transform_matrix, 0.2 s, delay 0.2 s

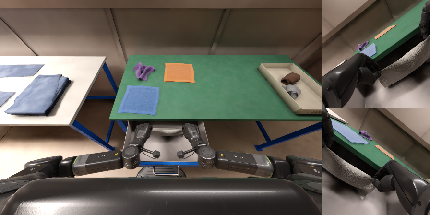R 326 -136 797, 41 13 -90, 90 10 43, 0, tips 16 44 122, 16 59 126, 3 56 125, -12 50 121, -27 52 109. L 327 71 798, 41 -14 -90, -90 11 -43, 0, tips 18 -44 122, 24 -58 126, 4 -53 124, -12 -51 122, -28 -53 109. Base. Head 0 54. Camera 70 0 1414, 57 0 -82, 0 -100 0
right matrix: -0.148 0.899 0.411 0.326 0.986 0.101 0.135 -0.136 0.080 0.425 -0.902 0.797; gripper: 0.000; thumb: 0.016 0.044 0.122; index: 0.016 0.059 0.126; middle: 0.003 0.056 0.125; ring: -0.012 0.050 0.121; little: -0.027 0.052 0.109
left matrix: -0.156 -0.899 0.410 0.327 -0.984 0.107 -0.140 0.071 0.082 -0.426 -0.901 0.798; gripper: 0.000; thumb: 0.018 -0.044 0.122; index: 0.024 -0.058 0.126; middle: 0.004 -0.053 0.124; ring: -0.012 -0.051 0.122; little: -0.028 -0.053 0.109
base: 0.000 0.000 0.000
head: 0.000 0.948

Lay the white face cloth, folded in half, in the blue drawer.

right matrix: -0.144 0.923 0.357 0.307 0.986 0.101 0.136 -0.136 0.089 0.371 -0.924 0.801; thumb: 0.020 0.071 0.108; index: 0.019 0.038 0.117; middle: 0.004 0.046 0.120; little: -0.028 0.053 0.109
left matrix: -0.151 -0.921 0.360 0.307 -0.984 0.107 -0.140 0.072 0.090 -0.375 -0.923 0.802; thumb: 0.020 -0.071 0.108; index: 0.020 -0.039 0.117; middle: 0.005 -0.047 0.120
